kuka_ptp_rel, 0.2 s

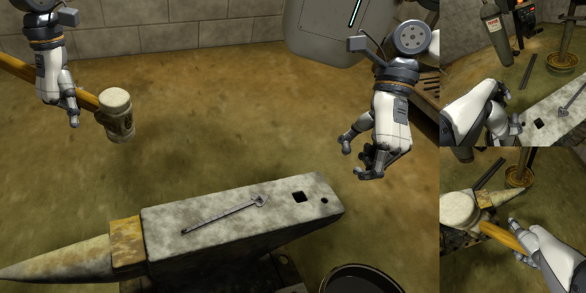R joints 76 51 -66 45 89 -85 2, 502 -366 109, -46 30 -84, 87 -1 -49, 0, tips 63 97 78, 21 32 76, 5 30 63, -11 29 57, -27 33 62. L joints 76 59 -88 141 38 -92 126, 399 145 127, 19 -29 -94, -80 -60 2, 18, tips 17 -24 106, 17 -70 108, 6 -44 74, -10 -41 66, -21 -39 60. Torso joints 458. Camera 850 93 539, -64 -29 -71, -47 88 6

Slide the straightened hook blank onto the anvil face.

END
